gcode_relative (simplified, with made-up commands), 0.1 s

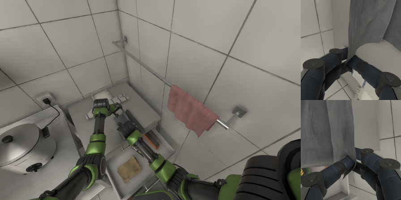R 548 39 377, 65 -33 -68, 37 -65 67, 0, tips 0 -2 145, 12 6 148, -12 4 148. L 744 151 378, 64 -47 -61, -32 56 -77, 0, tips 0 4 146, 12 -5 148, -12 -5 148. Base. Head -8 48. Camera 113 -10 1140, 66 -9 -75, -14 -99 0

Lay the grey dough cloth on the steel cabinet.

T1 G91 G1 X-2.3 Y3.7 Z-7.8 A-0.1 B-0.1 C0.2 S0.0
T2 G91 G1 X-1.7 Y3.0 Z-7.9 A0.0 B0.2 C-0.2 S0.3
